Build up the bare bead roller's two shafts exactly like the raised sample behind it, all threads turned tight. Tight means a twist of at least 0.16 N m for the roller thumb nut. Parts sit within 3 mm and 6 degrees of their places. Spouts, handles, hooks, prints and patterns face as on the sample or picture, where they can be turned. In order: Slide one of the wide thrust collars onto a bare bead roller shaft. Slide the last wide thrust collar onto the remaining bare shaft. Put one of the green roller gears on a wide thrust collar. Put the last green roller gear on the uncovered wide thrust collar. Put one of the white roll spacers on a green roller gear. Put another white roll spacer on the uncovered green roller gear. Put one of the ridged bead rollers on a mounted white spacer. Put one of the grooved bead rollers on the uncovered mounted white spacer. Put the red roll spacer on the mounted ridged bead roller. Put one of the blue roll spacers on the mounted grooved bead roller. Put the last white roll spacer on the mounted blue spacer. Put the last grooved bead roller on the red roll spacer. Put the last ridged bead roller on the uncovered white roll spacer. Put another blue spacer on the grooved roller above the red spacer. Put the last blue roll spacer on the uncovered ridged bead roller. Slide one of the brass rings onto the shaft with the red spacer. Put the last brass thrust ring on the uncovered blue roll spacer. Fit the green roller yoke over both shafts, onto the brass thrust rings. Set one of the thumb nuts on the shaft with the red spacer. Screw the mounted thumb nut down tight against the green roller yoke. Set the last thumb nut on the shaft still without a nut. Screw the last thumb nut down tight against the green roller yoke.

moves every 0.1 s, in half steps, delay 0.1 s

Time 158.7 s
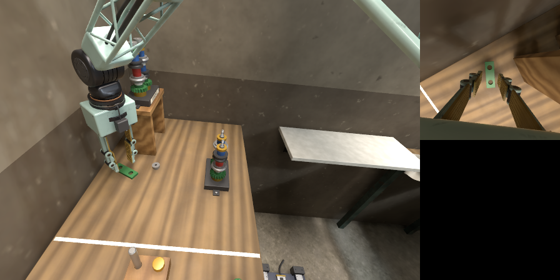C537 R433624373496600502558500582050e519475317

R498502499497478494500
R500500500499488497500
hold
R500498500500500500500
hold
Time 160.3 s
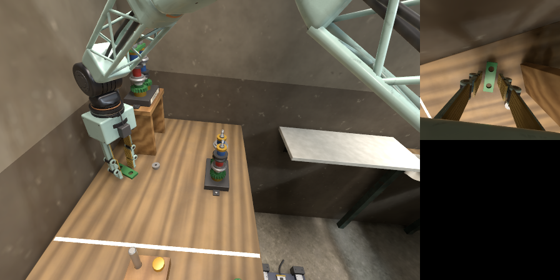C537 R433633373500600500546500589045e515483320

hold
hold
hold
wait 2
R500480500
R504456500500502500500
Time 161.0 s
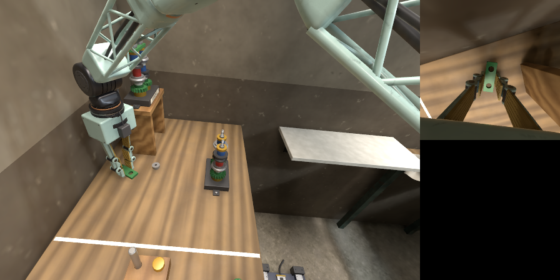C537 R433633373500600500546500589031e515482319

R528430500500512500500
R553418501500522500500
R578420501498530499500
R591428502498534499500
R598438502498536496500
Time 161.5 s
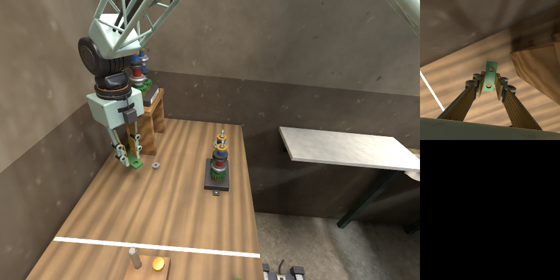C537 R445615373498600501561500580031e529462316

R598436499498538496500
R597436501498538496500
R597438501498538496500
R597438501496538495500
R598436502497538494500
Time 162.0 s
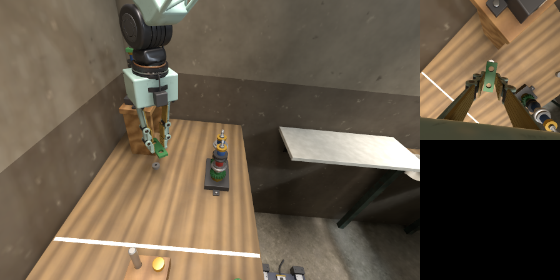C537 R471598373498600501584502554031e548442312

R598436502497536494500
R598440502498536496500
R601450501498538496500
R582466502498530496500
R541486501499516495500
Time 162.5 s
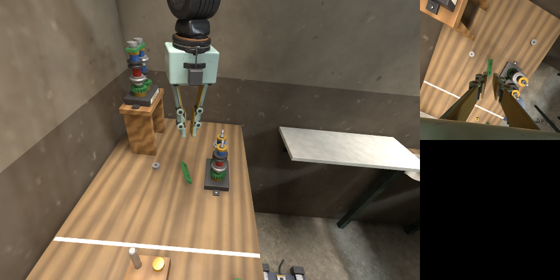C537 R497583374498600501597502523018e568427307

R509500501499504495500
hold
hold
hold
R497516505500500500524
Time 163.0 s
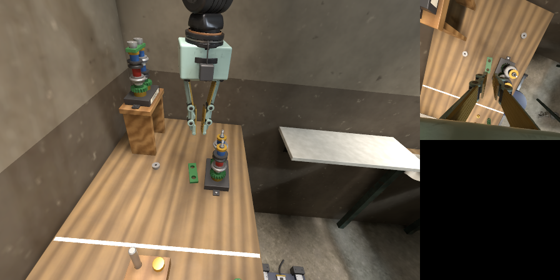C537 R499582374499600500598501519018e567427307

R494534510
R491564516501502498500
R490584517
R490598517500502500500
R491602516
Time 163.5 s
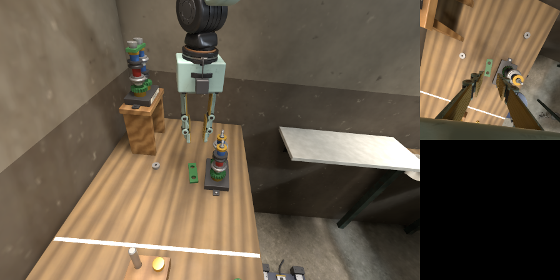C537 R497597377501600500598499518042e559436316

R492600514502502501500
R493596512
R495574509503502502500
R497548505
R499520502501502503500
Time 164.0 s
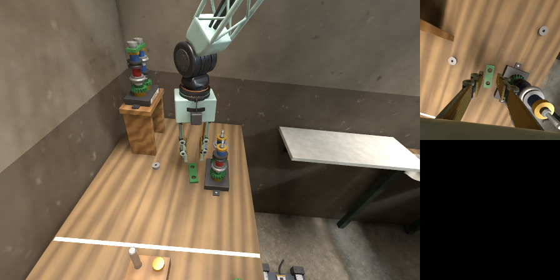C537 R496621380501600500599499516042e551449325

hold
hold
hold
R500524500
R500546500
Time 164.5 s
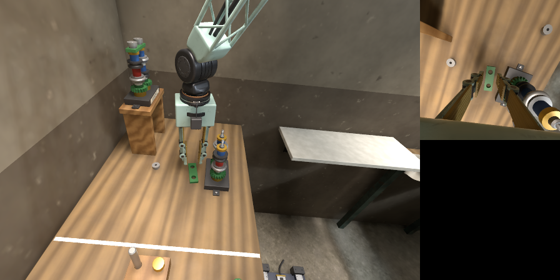C537 R495622380500600500599500516042e550450326

R500556500
R502544501
R500524500
hold
hold
